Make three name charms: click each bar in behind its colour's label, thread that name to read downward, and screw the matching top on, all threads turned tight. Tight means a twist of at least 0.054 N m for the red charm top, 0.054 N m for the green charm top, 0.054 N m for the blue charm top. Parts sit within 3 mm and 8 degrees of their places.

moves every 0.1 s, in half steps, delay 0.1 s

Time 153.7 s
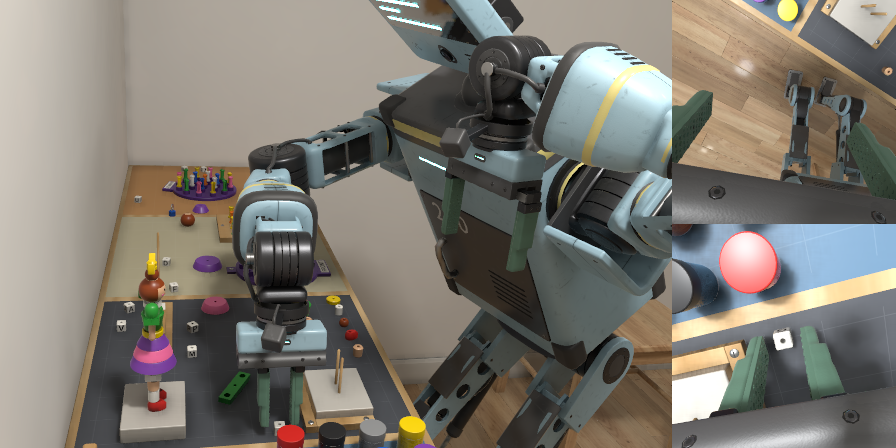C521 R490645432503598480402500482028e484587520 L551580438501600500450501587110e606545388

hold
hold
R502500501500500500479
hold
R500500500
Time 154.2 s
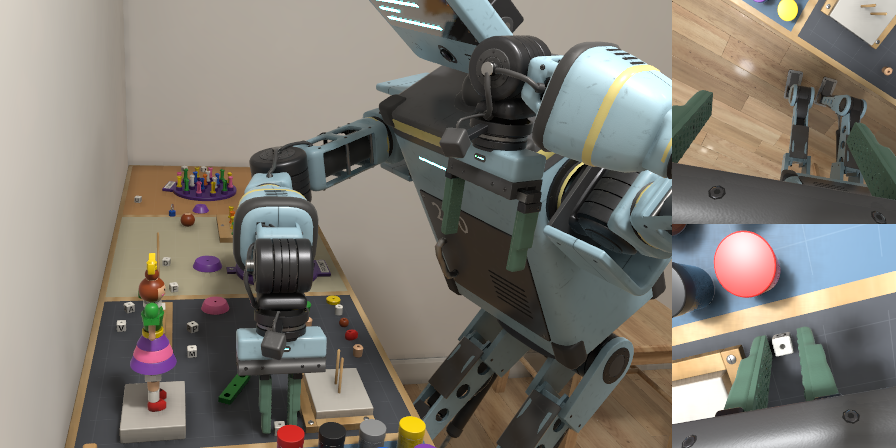C521 R491646432503598480402500482013e484587520 L551580438501600500450501587110e606545388

hold
hold
hold
R495468509500502500500
R489438524500506500500e470462525
R475434552500514500500
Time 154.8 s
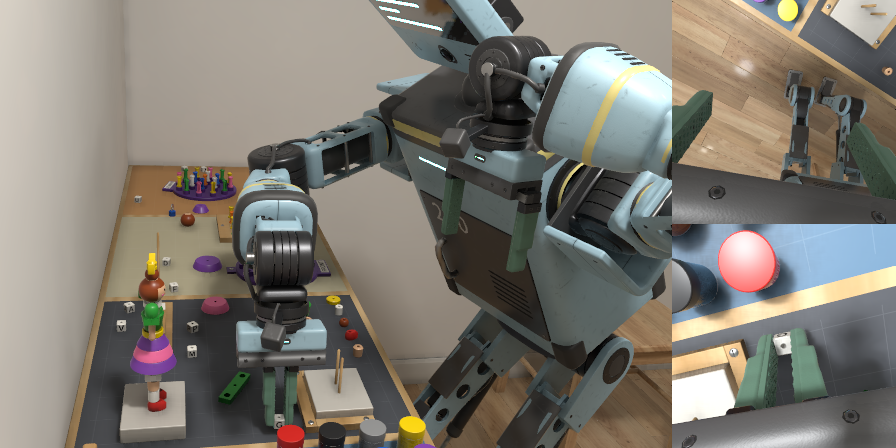C521 R489639434502598480401499484013e481584522 L551580438501600500450501587110e606545388

R464448576500518500500
R457460588500520500500
R456468592501520498500
R458474596501520498500e453482593
R459478598501520498500
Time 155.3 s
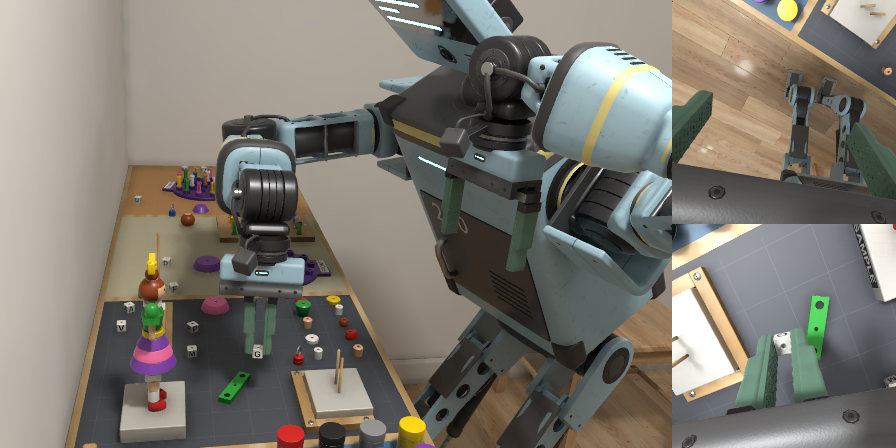C521 R480629455499598479400499500013e469580539 L551580438501600500450500587110e606545388

R460482600503520500500
R463484600502518501500
R464486601500520500500
R466486603501520498500e487490601
R467488601501520498500e494488602
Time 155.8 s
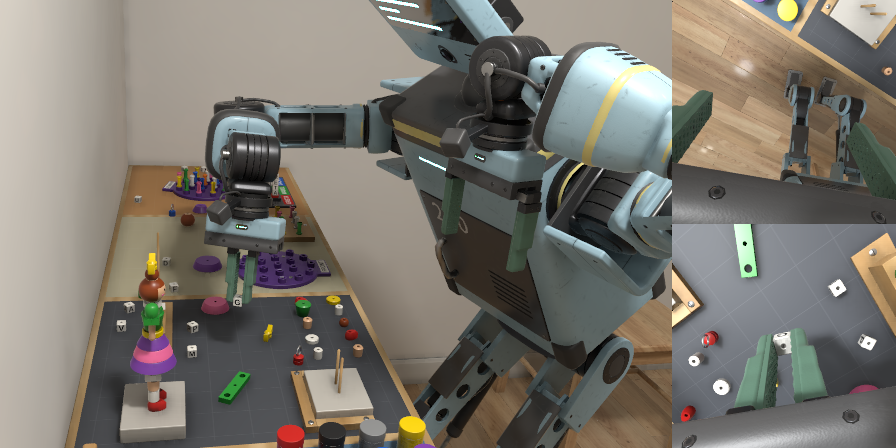C521 R471624482495598479402499519013e460577566 L551580438501600500450500587110e606545388

R470488601500520500500
R473490603500520500500
R475490604503518500500
R476492603503518500500
R479492602501520498500
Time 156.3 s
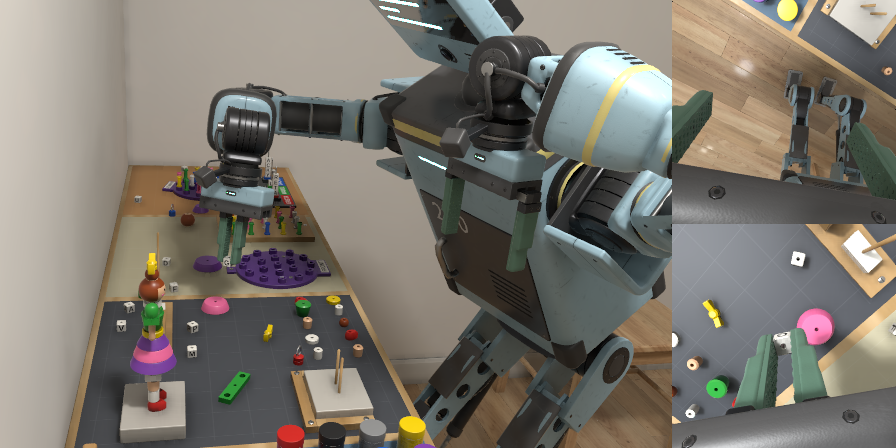C521 R462620513491598481408499538013e463575600 L551580438501600500450500587110e606545388

R482492605500520500500e538490601
R483492606500520500500e547488602
R485492605500520500500e553494597
R486494606501520498500e560494592
R489494605501518498500
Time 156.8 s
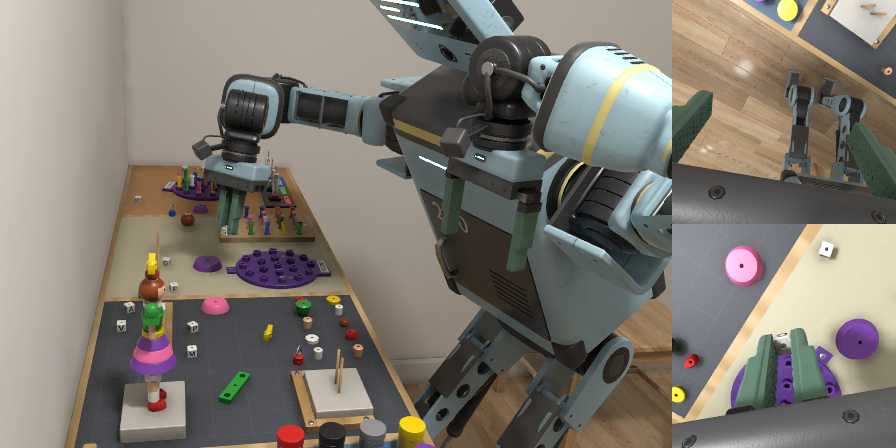C521 R458619542489598482417500555013e477573627 L551580438501600500450501587110e606545388

R490494607500520500500
R495496605502520501500
R496496606502520501500
R498496607501520498500
R500496607501518498500
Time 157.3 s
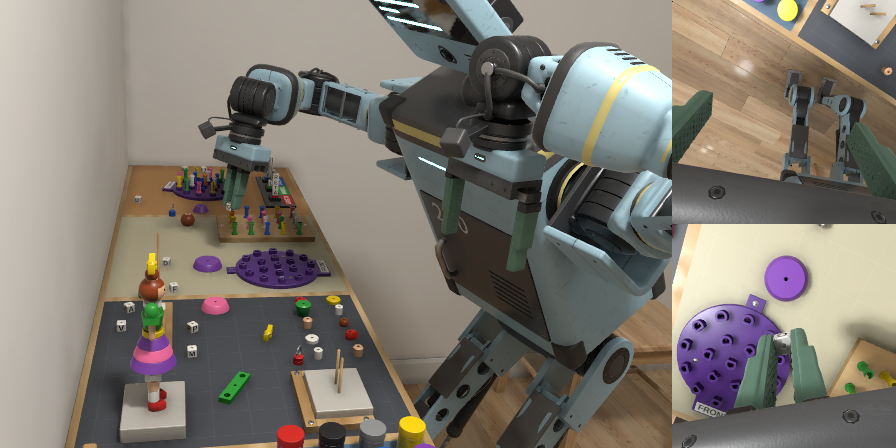C521 R457617568485598485427500568013e494572644 L551580438501600500450500587110e606545388

R503496606500518500500
R506496606500520500500e595500541
R506496606500520500500e591506533
R508498607500520500500e590500524
R510500607503520500500e586496519
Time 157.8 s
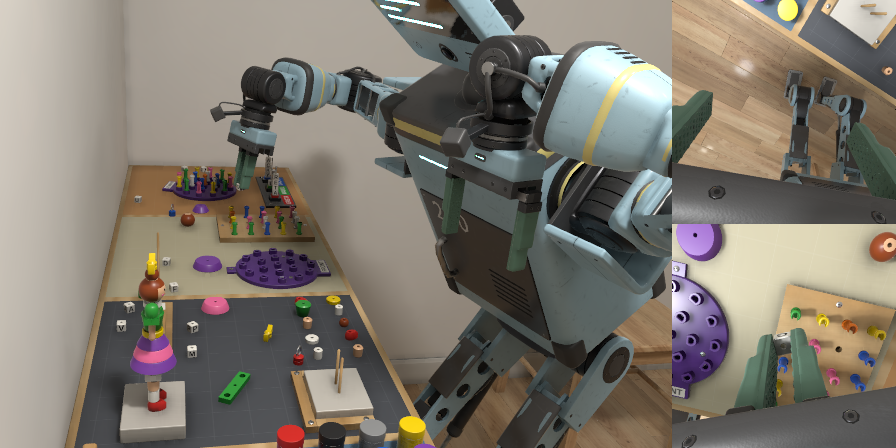C521 R459616597483598486441501580013e520571657 L551579438500600500450501587110e606544388

R515498605503520500500e583502514
R515496605500520500500e575502508
R519500606500520500500e573502504
R519502606500520500500e570500501
R522500606500520500500e558502497
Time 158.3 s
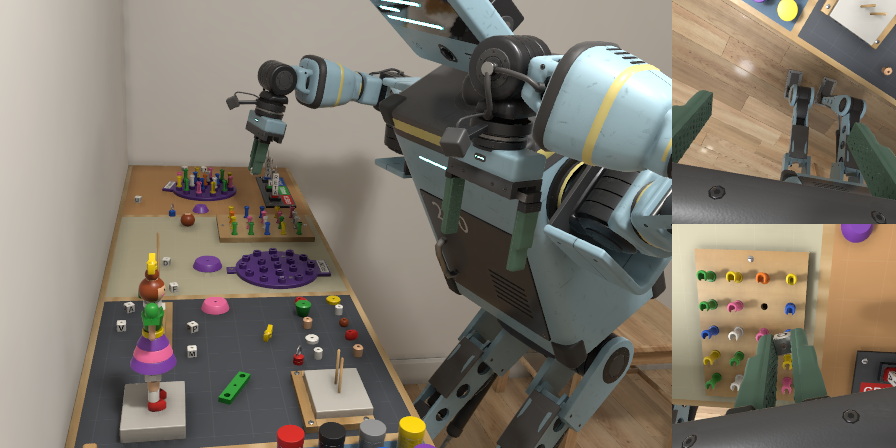C521 R464616629481598490459501591013e546571660 L551580438501600500450501587110e606545388

R523500604503520500500e554500496
R524502602503520500500e549502495
R525502601500518500500e542504495
R527504595500518500500e535504494
R522512573501514498500
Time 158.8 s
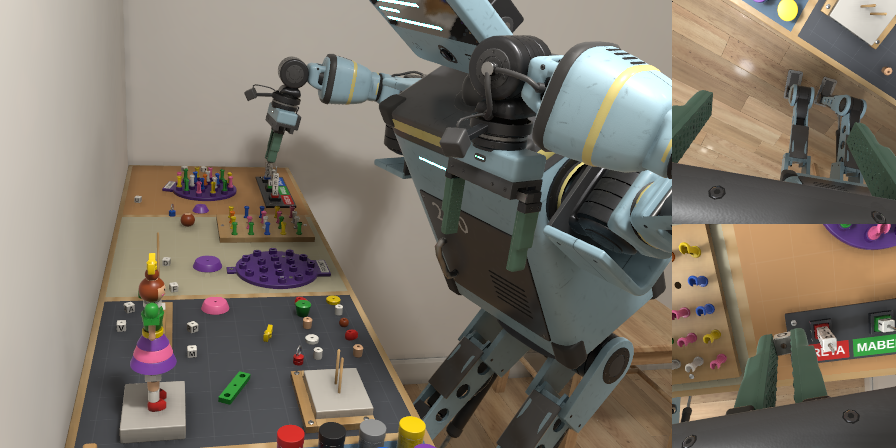C521 R471617657480598493476501597013e559572659 L551580438501600500450501587110e606545388

R513518548503510500500
R507512523
R502504507500502500500
hold
hold
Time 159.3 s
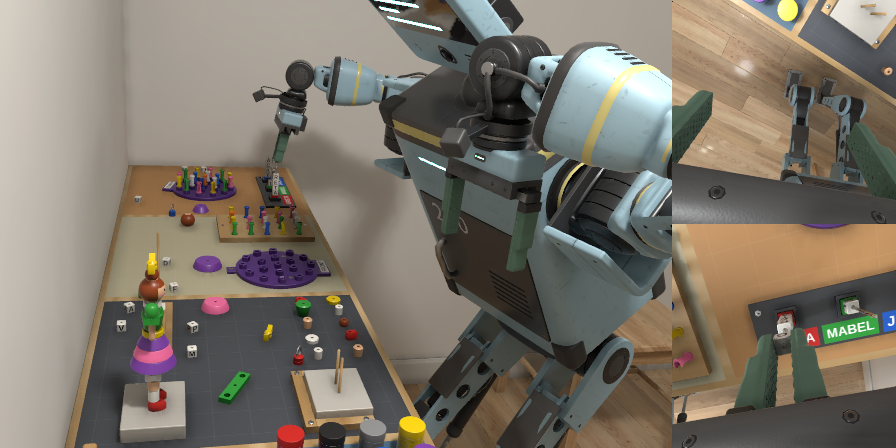C521 R473619663480598495480501598013e560572658 L551580438501600500450501587110e606545388

R498506499
R498512499
R498514499
R498512499
R500512500
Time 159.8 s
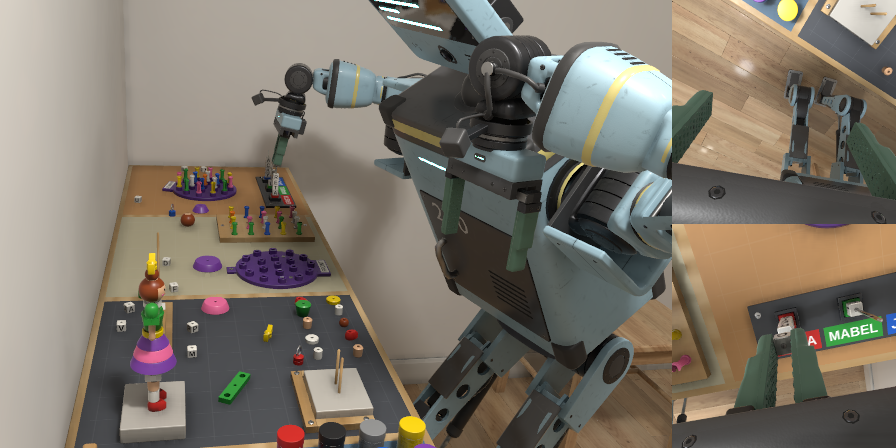C521 R473622663480598495480501598013e560573658 L551580438501600500450501587110e606545388

R500514500
R500510500
hold
hold
R500510500
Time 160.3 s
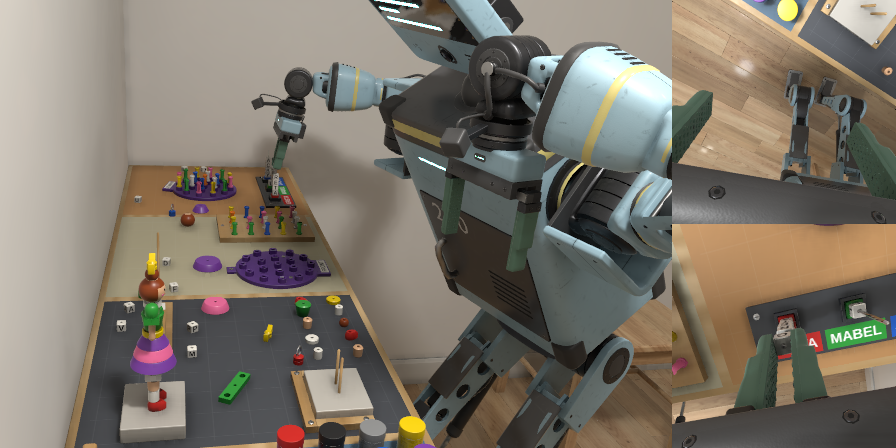C521 R473624663480598495480501598013e560573658 L551580438501600500450501587110e606545388

R500518500
R498514499
R498506499500500500515
hold
hold
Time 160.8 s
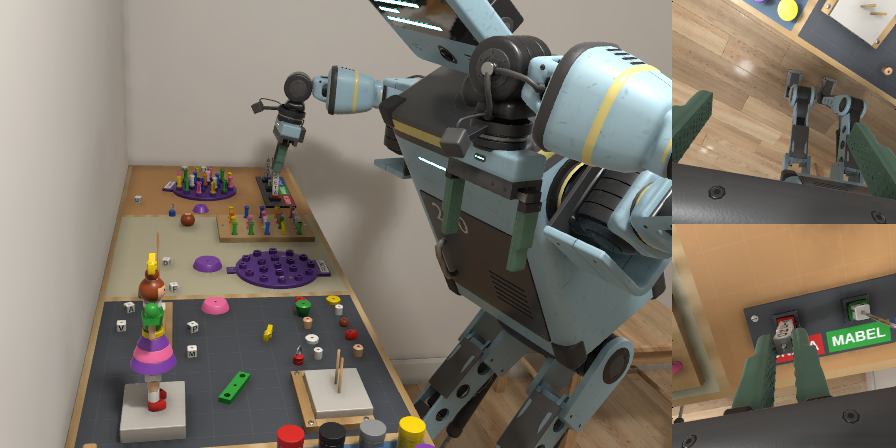C521 R473627663480598495480501598022e560574658 L551580438501600500450501587110e606545388

hold
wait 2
R502480501e500502500
R500462500
R500458500
R500464500
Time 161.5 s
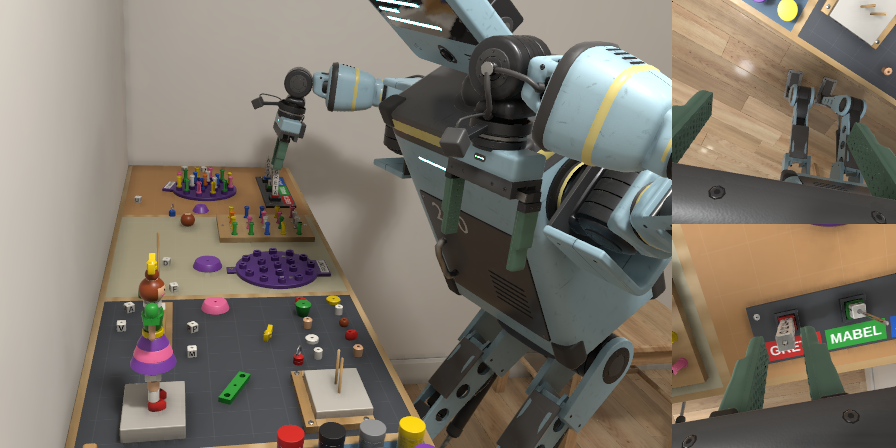C521 R473622663480598495480501598028e560573658 L551580438501600500450501587110e606545388

R500480500
R500494500
hold
hold
B500498500
B499493500
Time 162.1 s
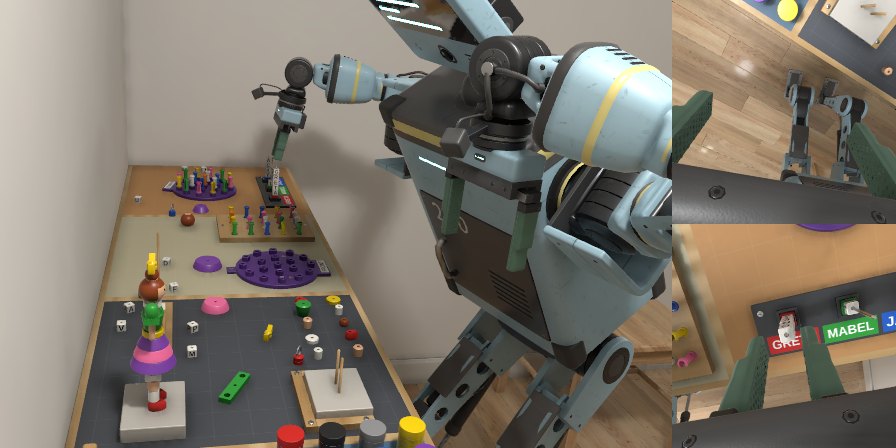C521 R473618663480598495480501598028e560572658 L551580438501600500450501587110e606545388

B498486500
B498479500
B497473501
B497469501
B497468501
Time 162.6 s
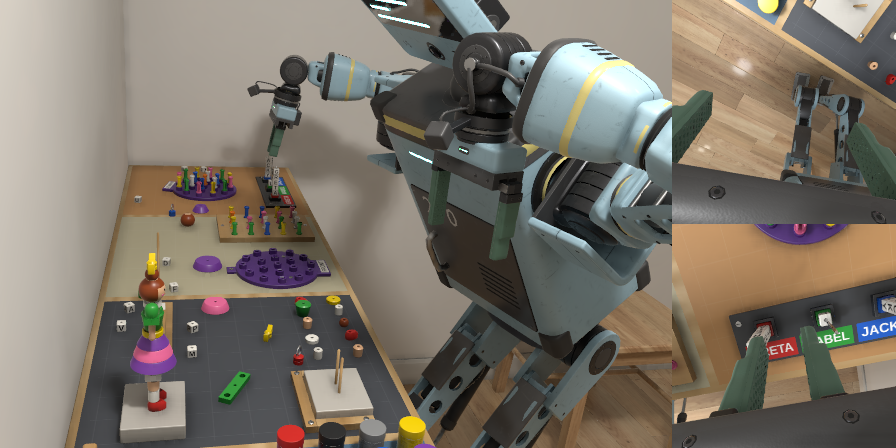C521 R468618674480598495480501598028e555572670 L546580449501600500450500587110e601545400

B497468500
B496469500
B497472501
B498478501
B498484500
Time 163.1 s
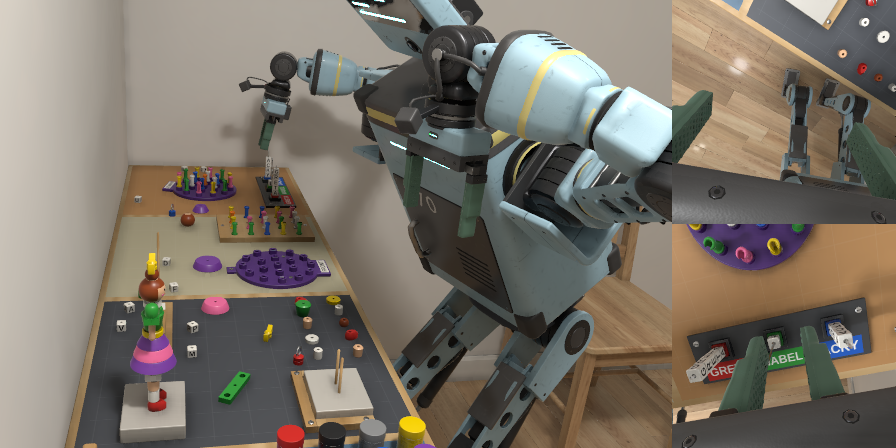C521 R461618689480598495480501598028e548572684 L540579464501600499450501587110e595545414

B499491500
hold
hold
hold
hold
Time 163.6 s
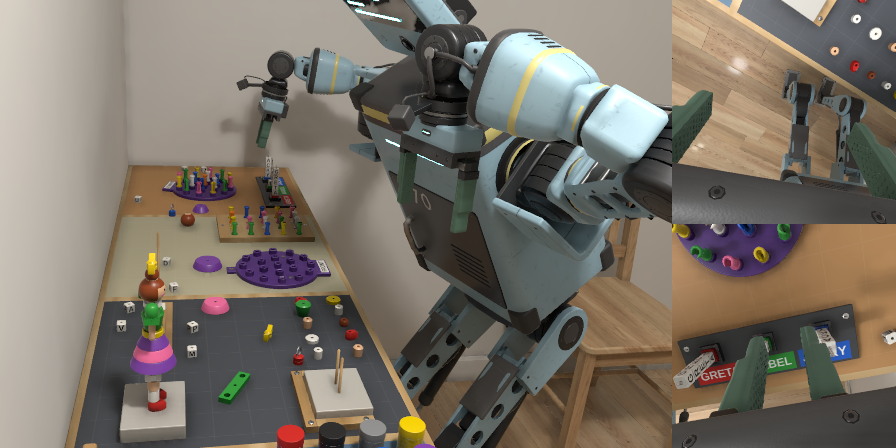C521 R460618690480598495480501598028e547572686 L539580465501600500450501587110e594545416

hold
R479498514500514500500
R456494527500530500500
R447498532500536500500
R445502535500536500500
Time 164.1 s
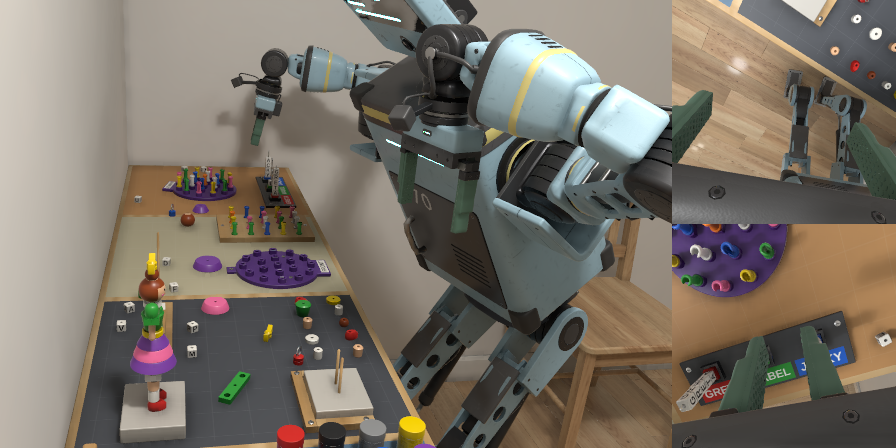C521 R453617695480598498497501600028e540570687 L539580466501600500450501587110e594545416

R445504535500536500500
R446506534500536500500e443502501
R447508532502536501500e444504500
R446510534502536501500e441500497
R447514535500536500500e441500495
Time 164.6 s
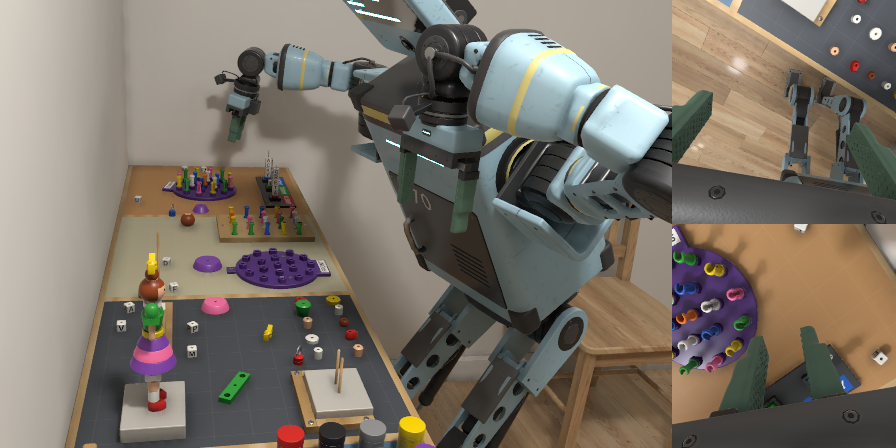C521 R438619705481598505531501595028e524570687 L539580466500600500450501587110e594545416

R449516533500536500500e441504492
R450520532502538501500
R451524530502536501500
R455530531502536501500
R461536528500536500500
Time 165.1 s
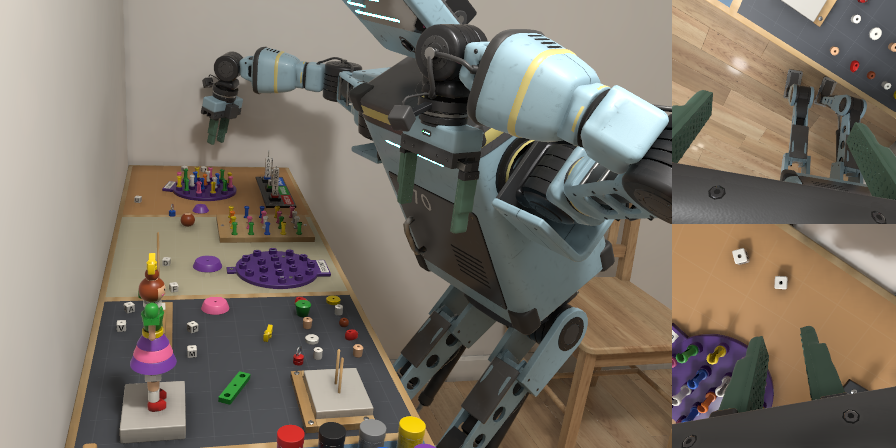C521 R426624713483598511559501581028e511570685 L539580466501600500450501587110e594545416

R468542521500534500500
R476542514503528500500
R488526509503518500500
hold
hold
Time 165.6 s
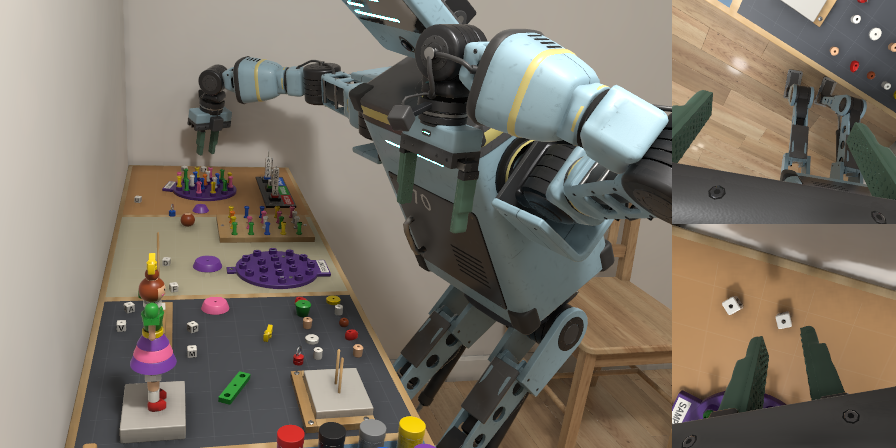C521 R420633717487598516577500564028e498572681 L539580466501600500450501587110e594545416

hold
hold
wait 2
R500502497
hold
R500500500
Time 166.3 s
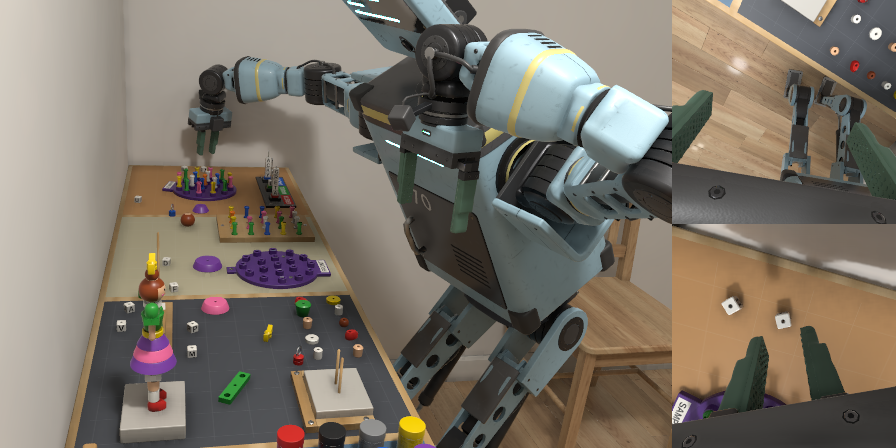C521 R420633717487598516577500564028e498572681 L539580466501600500450501587110e594545416

hold
hold
R498520503
R494540508
R493550509
R494548508
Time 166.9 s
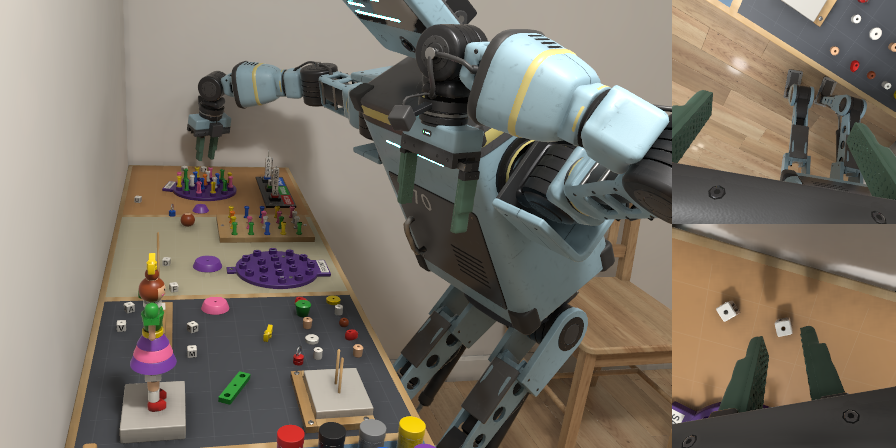C521 R419640718487598516577500564028e496573680 L539580466501600500450501587110e594545416

R496536505
R498524503
R499512502
hold
hold
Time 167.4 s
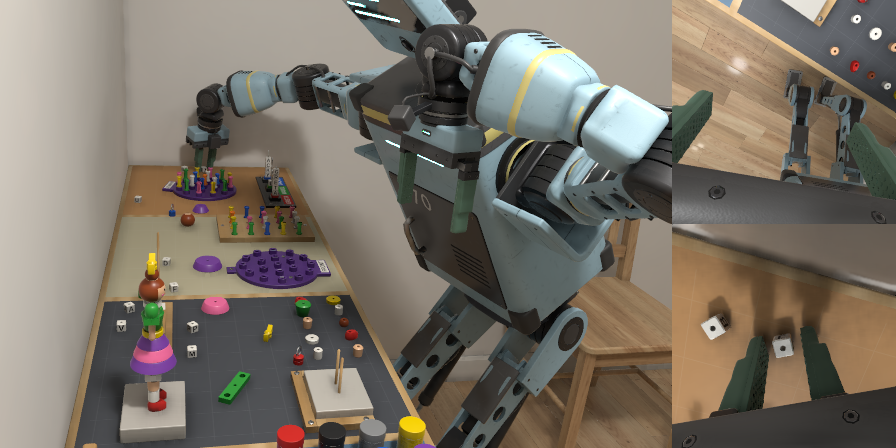C521 R418646719487598516577500564028e493574679 L539580466501600500450501587110e594545416

R500500500500498500479
hold
hold
hold
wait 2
R502472497500496500500
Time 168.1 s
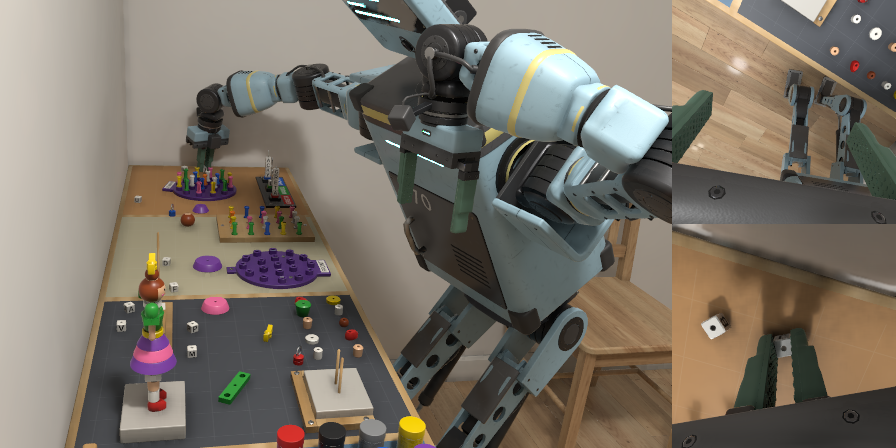C521 R418646719487598516576500565013e493574679 L539580466501600500450501587110e594545416

R508444493500488500500
R516432492500478500500
R522434492500468500500e542498520
R531440489500464500500e552498521
R541448484498464499500
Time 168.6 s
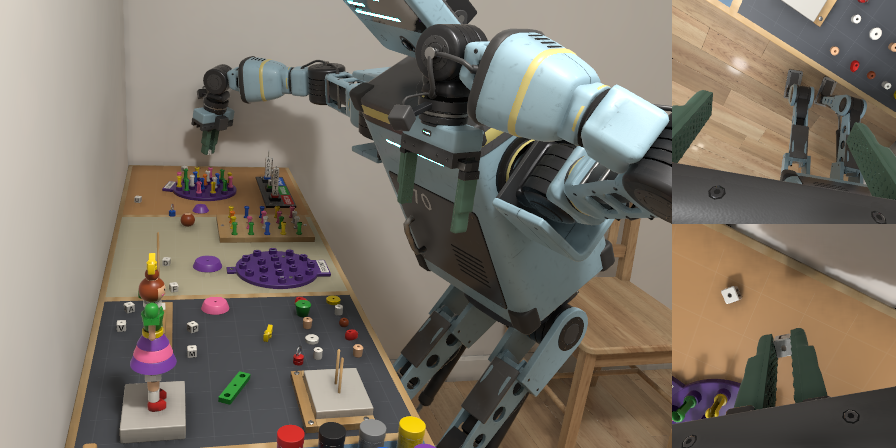C521 R423630717483598513560500580013e504572683 L539580466501600500450501587110e594545416

R550456481498466499500
R556462480498464499500
R560470478500464500500
R561474477499464502500
R563480478498466499500
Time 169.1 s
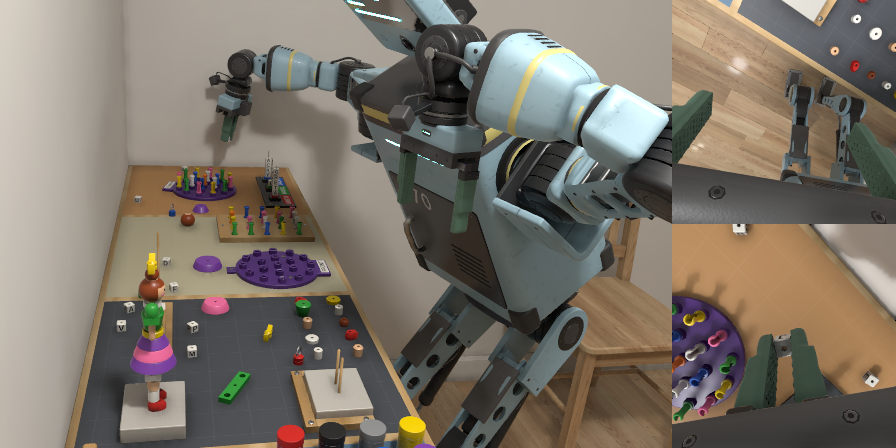C521 R438620711480598506530500596013e523570687 L539580466501600500450501587110e594545416

R564484479498466499500
R566488478498464499500
R567490476498464499500e565508498
R567494476500464500500
R564500479500466500500
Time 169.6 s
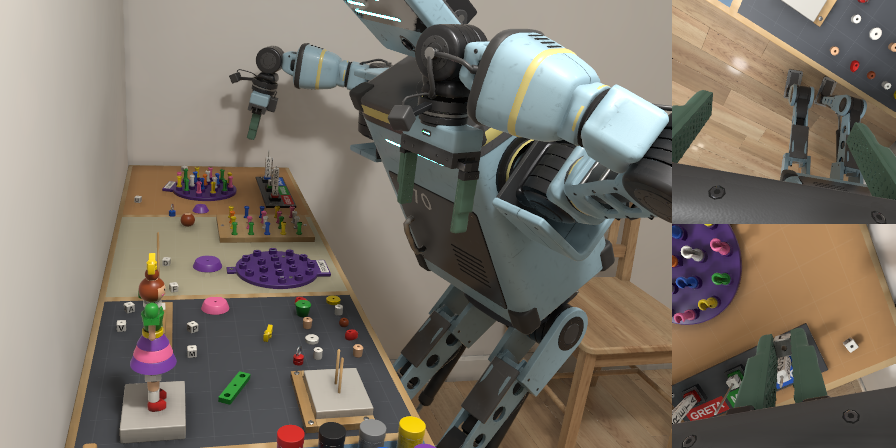C521 R456617705479598499496500600013e542570687 L539580466501600500450501587110e594545416

R553512481498472499500
R539520485498478499500
R521516493
R506506499500496500500
hold
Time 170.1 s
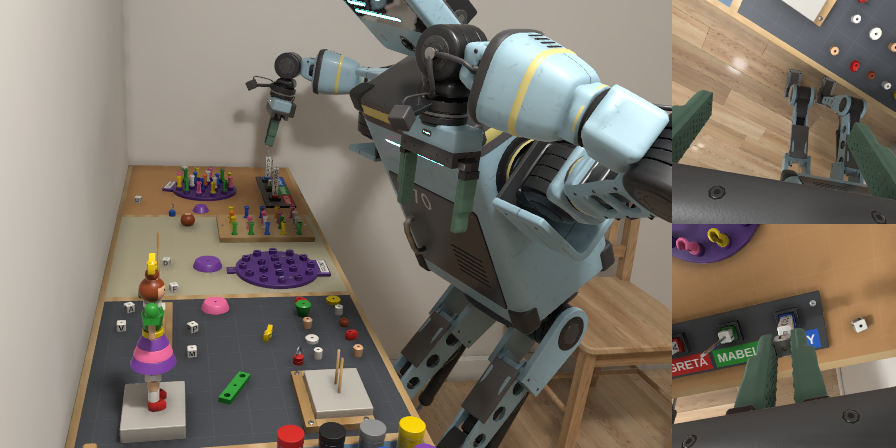C521 R465620701480598495480501598013e550572686 L539580466501600500450501587110e594545416

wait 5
R500498500
hold
hold
hold
R500508500
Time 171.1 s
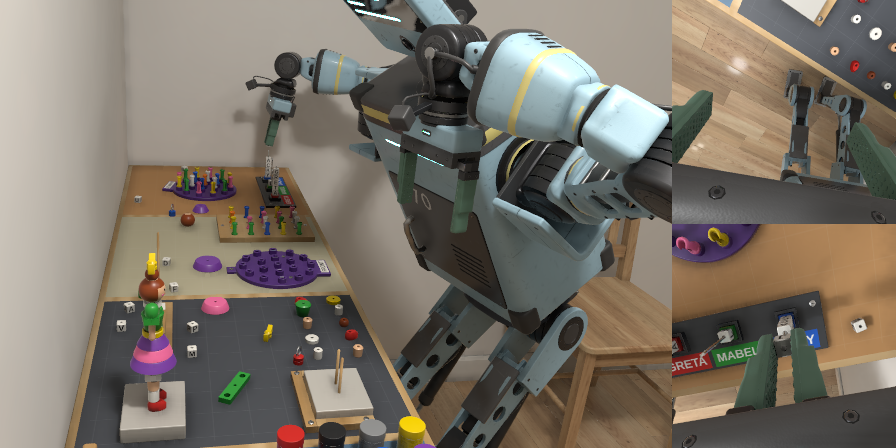C521 R465620701480598495480501598013e550572686 L539580466501600500450501587110e594545416

R500514500
R500514500
R500512500
R500514500
R500514500
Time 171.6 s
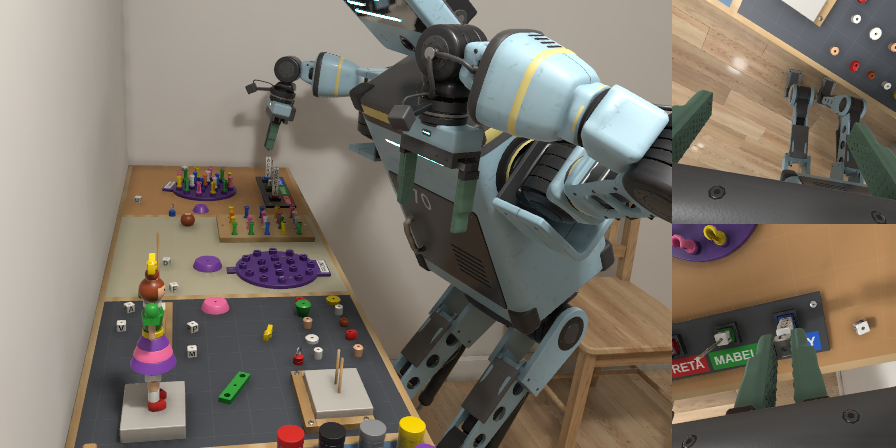C521 R465623701480598495480501598013e550573686 L539580466501600500450501587110e594545416

R500510500
hold
hold
hold
R500508500e500510500
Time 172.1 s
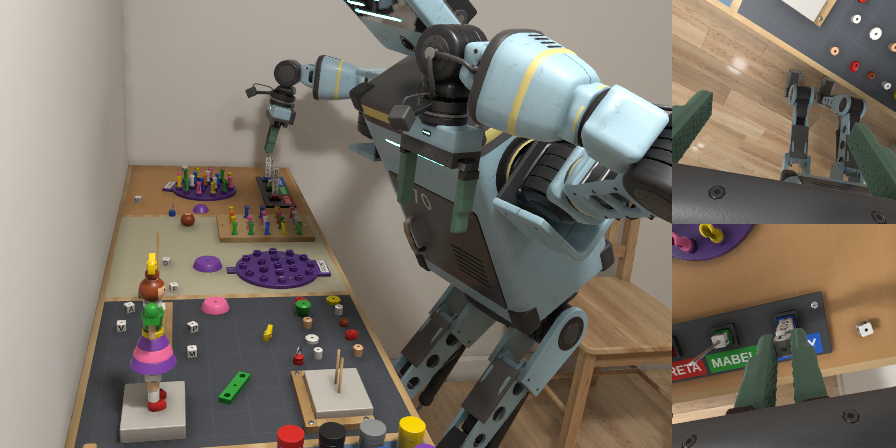C521 R465625701480598495480501598013e550573685 L539580466501600500450501587110e594545416

R500516500
R500514500
R499506502500502500515
R500502500
R500502500
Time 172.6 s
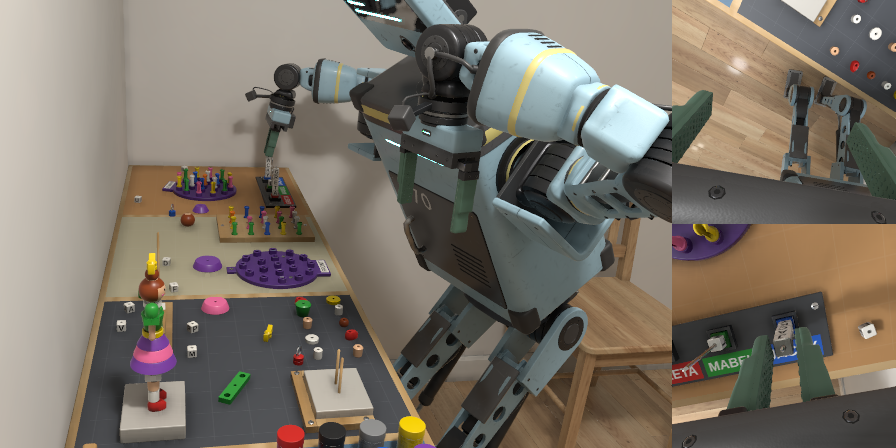C521 R465627701480598495480501598028e550575685 L539580466501600500450501587110e594545416

hold
hold
hold
R501468508500496497500
R503444522501492493500
R504460556504486488500
